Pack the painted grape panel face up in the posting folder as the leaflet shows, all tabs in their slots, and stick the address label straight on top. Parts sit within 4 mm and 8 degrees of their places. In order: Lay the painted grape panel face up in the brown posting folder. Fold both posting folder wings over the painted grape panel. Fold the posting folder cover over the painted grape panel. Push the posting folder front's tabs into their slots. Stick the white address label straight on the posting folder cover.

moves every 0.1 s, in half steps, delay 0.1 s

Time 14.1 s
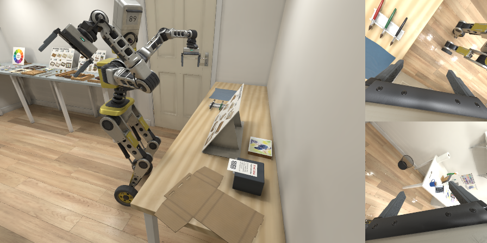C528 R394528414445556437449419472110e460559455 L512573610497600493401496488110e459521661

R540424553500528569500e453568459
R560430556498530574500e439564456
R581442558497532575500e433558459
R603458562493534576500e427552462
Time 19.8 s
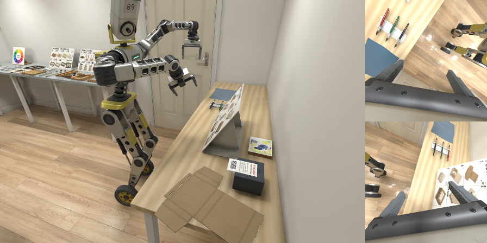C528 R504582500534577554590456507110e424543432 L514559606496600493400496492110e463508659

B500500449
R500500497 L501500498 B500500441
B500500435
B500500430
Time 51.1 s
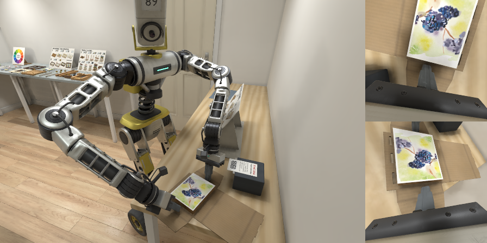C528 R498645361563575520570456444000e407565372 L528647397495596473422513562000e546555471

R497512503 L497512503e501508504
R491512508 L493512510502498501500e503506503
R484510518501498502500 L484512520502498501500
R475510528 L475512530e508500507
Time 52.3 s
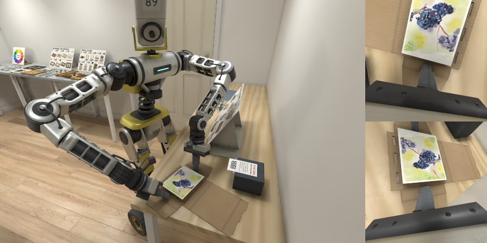C528 R486645375563575521571455446000e396560375 L515646412498596471420516558000e551551474

R480510525 L478512527
R486508519 L484512518
R490502514 L490504512504498501500
R493494510 L493496508
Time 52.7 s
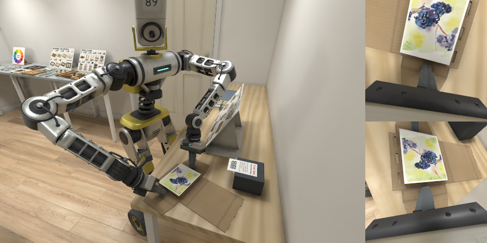C528 R483645379563575522572455447000e394558376 L511647416497596471420516558000e551550475

R496486505 L497488503
R500482500 L500482500
R500488500 L500488500
R500496500
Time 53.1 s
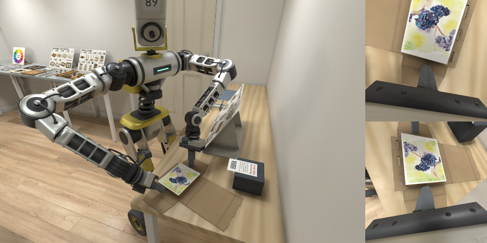C528 R482643380562575522573456447000e392557376 L510644417497596472420514558000e551549475

hold
hold
R507504496500504500500 L506504487500504500500
R514508494501506498500 L507508475500508500500
R513508500499504498500 L503508476
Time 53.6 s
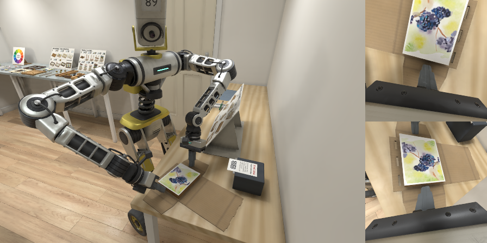C528 R483643379562575522572456446000e393557376 L511644415497596472421514559000e551549475

R508506507498502499500 L496504486500502500500e490500491
R509502511 L494502492
R509500511 L494500492
R508496509 L494496492
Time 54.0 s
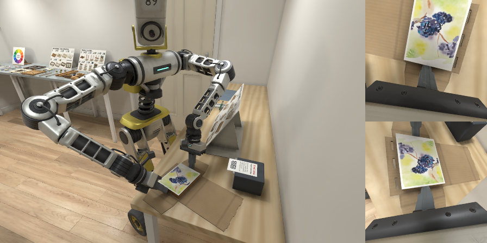C528 R485644380563575520571455445000e394558375 L511645412496596473422514561000e549549473

R505492510 L492490493
R503494511 L488492497497500503500
R502498513502496499500 L488496499497498503500
R503504511 L488502497
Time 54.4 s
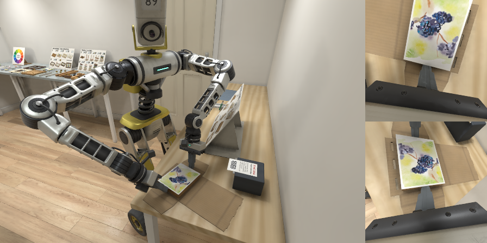C528 R485643380563575519571455445000e394557376 L510644413497596473421514560000e549549473

R504508509 L491506495
R503506505 L494504498
R499502502 L498500501
R495498494 L502498507
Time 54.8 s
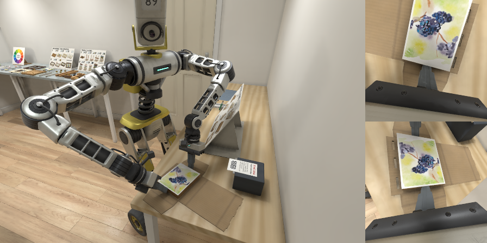C528 R485644380563575520571455445000e394558376 L510645413497596473421514560000e549550472

R493498490 L507498510
L506498508
hold
hold
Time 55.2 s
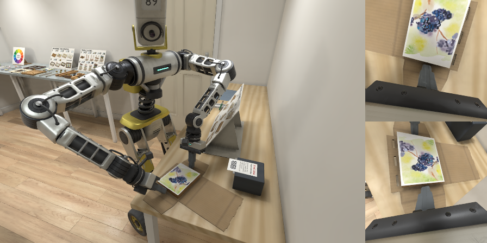C528 R484644379563575521571456446000e393557376 L511645415496596472421514560000e550549474

R495474494 L505476504
R490448491502502501500 L510448507500498500500
R485430487506512500500 L516430503495494503500
R482422484511524497500 L519424493488490507500e524450532
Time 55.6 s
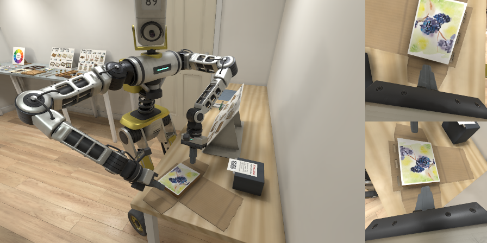C528 R482636378563575521570456444000e391554377 L512637415496596472420514559000e552545476

R477412481516534494500 L525414485482484511500e527450541
R471406479521542494500e440452547 L528406477481482513500
R468404480523544494500 L530404475479482515500
R468406480523546494500 L532406476479480515500
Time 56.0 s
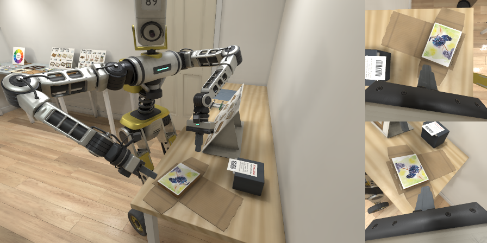C528 R476616373570570511550463421000e379544385 L518618411492591459413514547000e558534485

R469408478523546494500 L534406477480480513500
R469406478521544494500 L532404476480480513500
R468406474521544494500 L532404476479480515500e512470545
R467406470523546494500 L531404478477480514500e508470542
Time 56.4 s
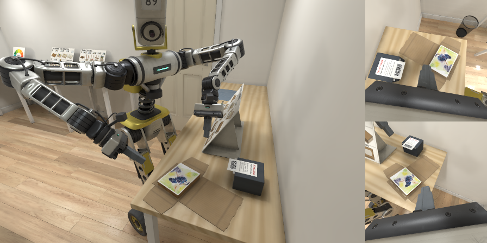C528 R469595368575566497517476405000e369533399 L525596406491582443405511531000e563528496

R466404467523546494500 L532402476478480512500
R463404468521544494500 L534402477480480513500
R464406479521544494500 L534404477479480515500
R469414493521542494500 L531410478480482513500e501482525
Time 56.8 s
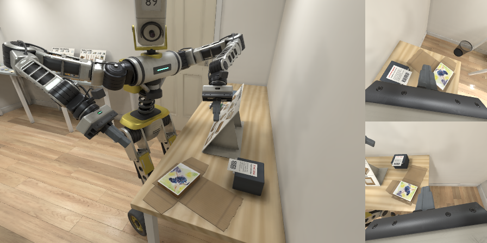C528 R461574362574565481482492402000e364523413 L532575401493570429401504514000e565522504

R484448499512526495500 L520444487488490507500e500488515
Le500494506
L501500498
L498502499500500500500
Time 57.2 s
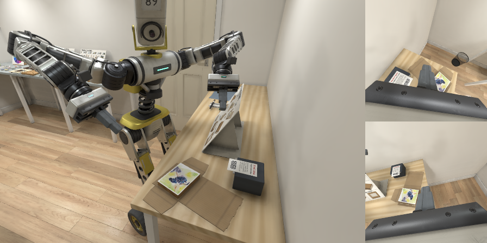C528 R458565361572564474467500406000e364516422 L536565399494564424400500508000e565520508

R499500502500500500500
L500502500
R500500500
B500500505
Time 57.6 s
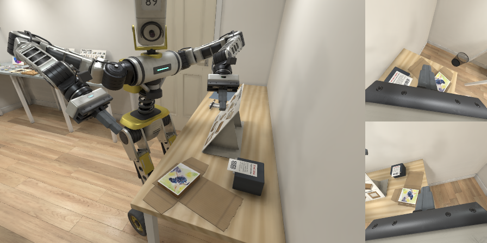C528 R458565361572564474467500406000e364516422 L536565399494564424400500508000e565520508

B499500513
B498500522
R502500501 L501500503 B497500531
B497500540
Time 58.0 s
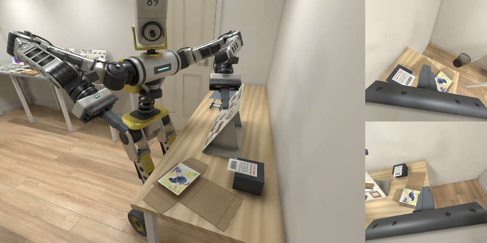C528 R464565362573564478471500404000e366516419 L540565403498564424400500503000e564520512

B496500548
L502500501 B495500555
B495500561
R502500501 B495499567
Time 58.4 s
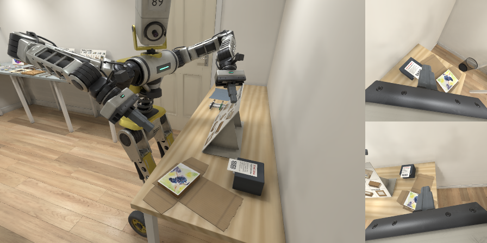C528 R482565366576564490487500401000e376516408 L551565419510564424401500488000e559520529

B494499572
L500500500 B494500575
B494500577
B493499579
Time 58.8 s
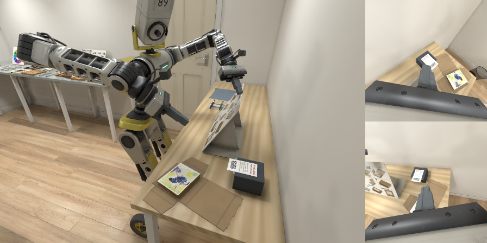C528 R508565377576564507509500400000e395516394 L563565444526564428406500466000e546520552

L500500500500498500500 B493499580
B493500579
B494500577
B494500574
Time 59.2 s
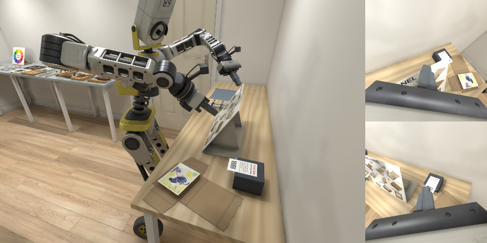C528 R531565395572565525533500406000e418516384 L568565473544564437418500443000e526520574

B494499570
B495499565
B495500560
B496500553
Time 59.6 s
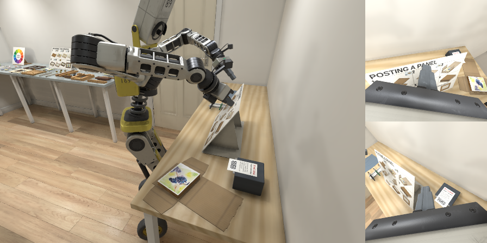C528 R548565415565564540552500415000e440516380 L567565499556564448432500427000e504520589

L500500500 B496500546
R499500498 B497500538
R499500496 L501500497 B498500529
L501500498500502500500 B498500520
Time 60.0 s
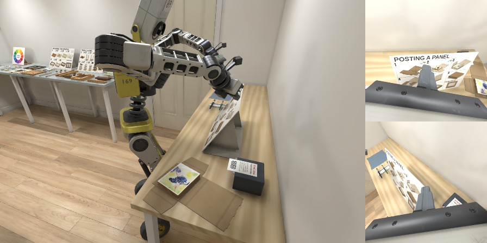C528 R556565429559564548563500422000e455516380 L564565515562564456442500419000e488520596

B499500511
B497500503
B487500500
B473500499
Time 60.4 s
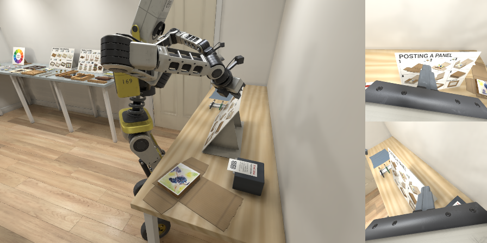C528 R557565431558565550565500424000e458516380 L563565518563564457443500418000e483520598

R493496498 B459500499
B449500499
B443500500
B442500499
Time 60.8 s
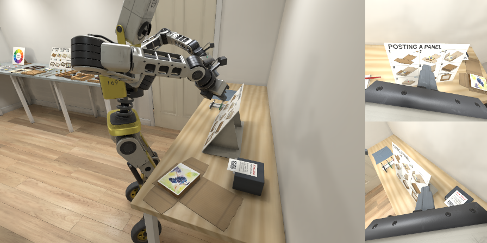C528 R539565424558564550565500424000e443516374 L545565510563564457443500418000e468520591

B446500499
B455500499
B467500500
B481500500
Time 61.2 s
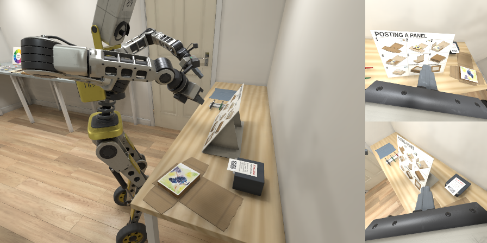C528 R517565415558564550565500424000e420516365 L524564502563564457443500418000e447520582

B494500498
B501500489
B502500476
R499500498 L499500496 B500500461
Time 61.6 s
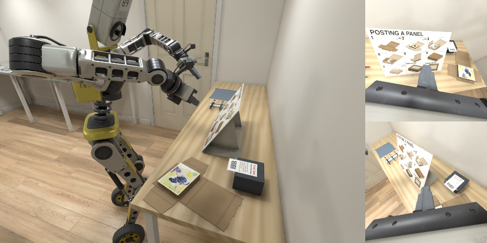C528 R514565412559564548563500422000e414516363 L522565498562564455441500419000e443520580

R497500497 B499500449
R499500496 B499500440
R499500498 L502500499 B500500434
B500500429
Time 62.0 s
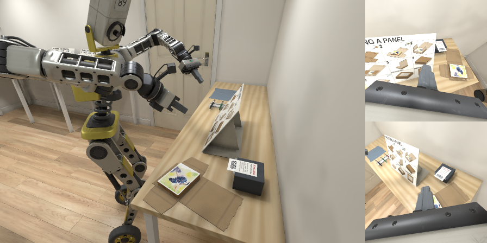C528 R501565394566564538550500413000e397517363 L524565478554564446429500430000e458520572

L499500498 B500500428
B499500430
B500500436
B500500444
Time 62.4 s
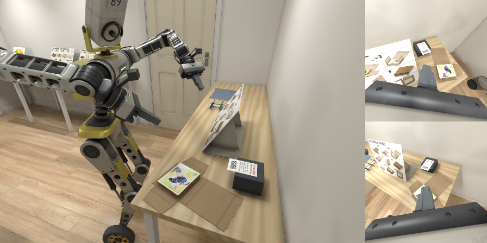C528 R480565374573564523530500404000e372517366 L521565450541564435415500447000e478520557

L501500502 B500500454
B500500466
R501500501 L500500503 B500500479
hold
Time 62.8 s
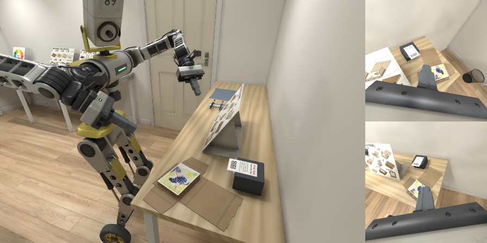C528 R467565364576564513517500401000e356517371 L516565435532564431409500458000e489520545

R503500503
L501500501
hold
hold
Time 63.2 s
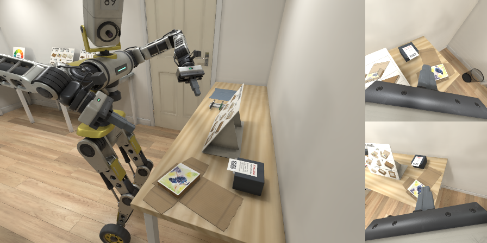C528 R466565364575564513517500401000e355516372 L517565435532564430409500459000e490520544

hold
R500504500 L500504500
R500514500e500514500 L500514500e500514500
R500526500e500528500 L500526500e500526500
R500536500e500536500 L500536500e500536500
R500544500e501538499 L500544500e500540500
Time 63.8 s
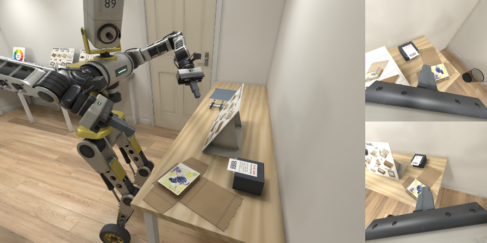C528 R466568364575564513517500401000e355519372 L517568435532564430409500459000e490523544

R500548500e501540499 L500548500e501544499
R500546500e501542499 L500546500e501544499
R500542500e500540500 L500542500e500542500
R500540500e500540500 L500540500e500540500
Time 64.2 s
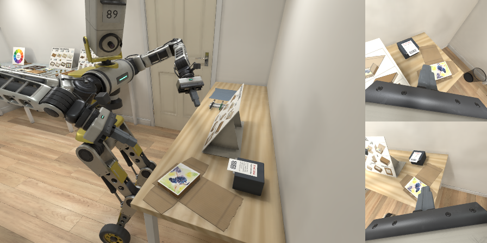C528 R466578364575564513516500401000e356528371 L517578435532564430409500459000e490532544

R500540500e500540500 L500540500e500540500
R500538500e500540500 L500538500e500538500
R500538500e500540500 L500538500e500538500
R500538500e500540500 L500538500e500540500
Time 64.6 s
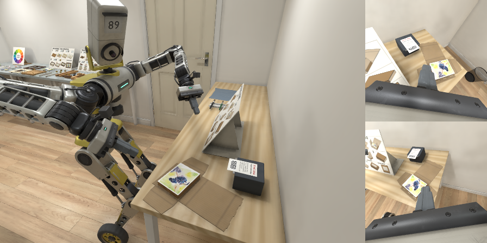C528 R466587364575564513516500401000e356537371 L517587435532564430409500459000e490541544

R500540500e500540500 L500540500e500540500
R500540500e500538500 L500540500e500540500
R500538500e500538500 L500538500e500538500
R500538500e500538500 L500538500e500538500
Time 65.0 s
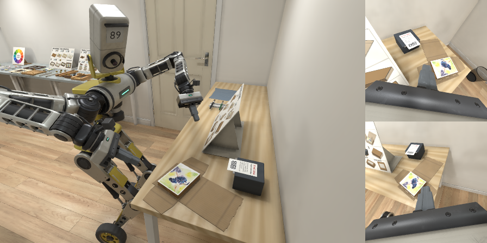C528 R466596364576564513516500401000e356546371 L517596435532564430409500459000e490550544

R500536500e500538500 L500536500e500536500
R500534500e500536500 L500534500e500536500
R500532500e500536500 L500532500e500534500
R500528500e500534503 L500528500e497532500
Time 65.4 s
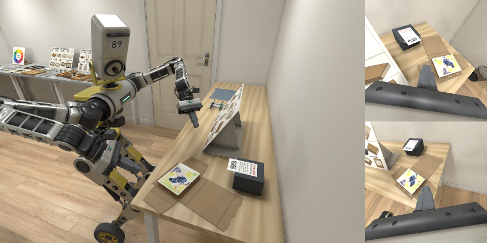C528 R466604364575564513517500401000e355554371 L516604435532564430409500459000e490558544

R500518500e499528504 L500518500e497524500
hold
hold
hold
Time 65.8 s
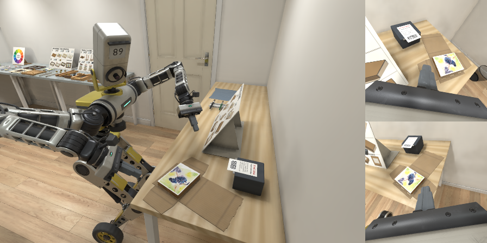C528 R466608364575564513517500401000e355560372 L516608435532564430409500459000e490563544

hold
R500502500
R501510499 L501510499
R507536493 L507538496
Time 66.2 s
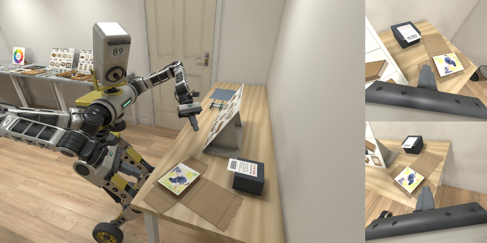C528 R466608364575564513516500401000e355560372 L517608435532564430409500459000e490563544

R513562487500502500500 L513562496500502500500
R513572487 L514572494
R511572492500502500500 L516572493500502500500
R510572496 L514572492500502500500e513540485
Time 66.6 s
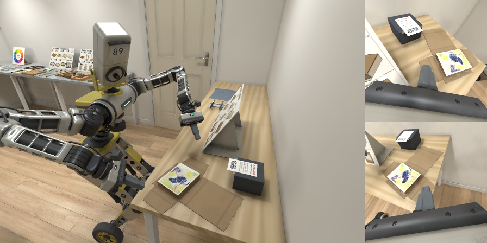C528 R469621362576564512516500401000e359561367 L519622434531564430408500460000e492570543

R508574500500502500500 L514570494500502500500e510536487
R506572506500504500500 L514570494500502500500e510542487
R504560507 L511562494e509540486
R501534504 L506536497
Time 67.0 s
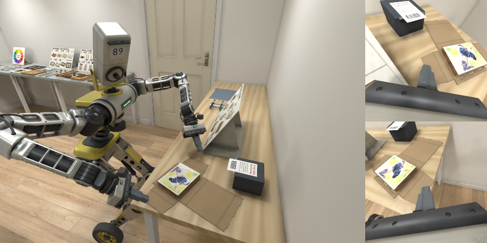C528 R471637363576564511514500401000e367563361 L522637432529564429408500461000e495579539

hold
hold
hold
R501516504 L499514499
